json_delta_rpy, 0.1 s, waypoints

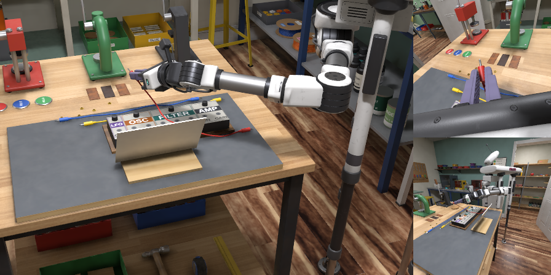R 759 324 171, 89 -34 -31, -35 -94 0, 11. Base. Camera 131 1635 909, 25 -80 -55, -95 -31 2

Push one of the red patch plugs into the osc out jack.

{"arm": {"position": {"x": -1.1, "y": -2.7, "z": -3.2}, "rotation": {"roll": 2.1, "pitch": 4.7, "yaw": -11.9}, "grip": 0.00}, "base": {"forward": 0.4, "left": -0.4, "turn_left": 0.0}}
